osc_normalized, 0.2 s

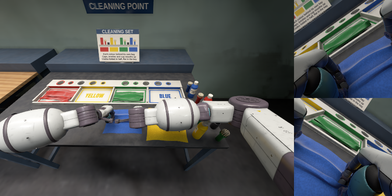R 582 58 21, 1 0 -100, 100 -3 1, 0, tips 22 52 151, 30 72 154, 6 71 154. L 589 242 19, 1 0 -100, -100 3 -1, 0, tips 23 -54 149, 30 -68 152, 6 -71 152. Base. Head 0 46. Camera 201 -1 633, 70 0 -72, 0 -100 0

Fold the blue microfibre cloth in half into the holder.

[0.000, 0.000, 0.000, 0.000, 0.000, 0.000, 1.00, 0.000, 0.000, 0.000, 0.000, 0.000, 0.000, 0.000, 0.000, 0.000, -0.001, -0.002, 0.006, 0.000, 0.000, 0.000, 1.00, 0.003, -0.011, 0.000, -0.002, 0.013, -0.003, 0.000, 0.010, 0.000, 0.000, 0.000, 0.000, 0.000, 0.000]
